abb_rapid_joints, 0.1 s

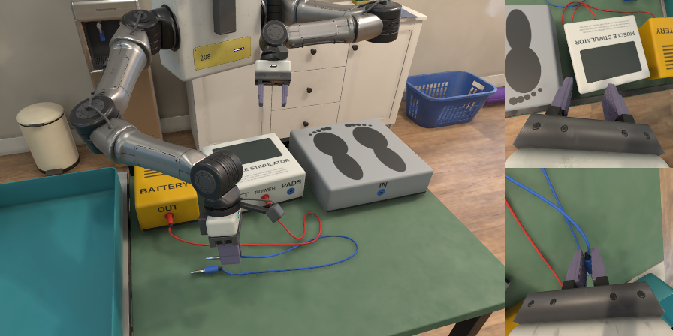R joints 72 40 -70 71 -116 79 -26, 687 -339 73, 30 -4 -95, 77 -58 27, 12. L joints 94 23 -92 137 -130 80 84, 390 -25 191, 55 -39 -74, -57 -82 0, 50. Torso joints 294. Base. Camera 1106 -570 657, -66 44 -61, 56 83 0
T_ROB_R: MoveAbsJ [72.1,40.4,-70.0,70.6,-115.8,78.9,-25.9], vmax, fine, tool0;
T_ROB_R: g_MoveTo 12.4;
T_ROB_L: MoveAbsJ [94.2,22.9,-92.5,136.8,-130.1,80.0,84.2], vmax, fine, tool0;
T_ROB_L: g_MoveTo 50.1;
Set_torso [294.1];
Set_base [0.0,0.0,0.0];

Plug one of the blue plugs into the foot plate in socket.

T_ROB_R: MoveAbsJ [72.2,39.8,-69.9,69.7,-117.2,77.3,-24.5], vmax, fine, tool0;
T_ROB_R: g_MoveTo 0.4;
Set_base [0.0,-0.1,0.0];
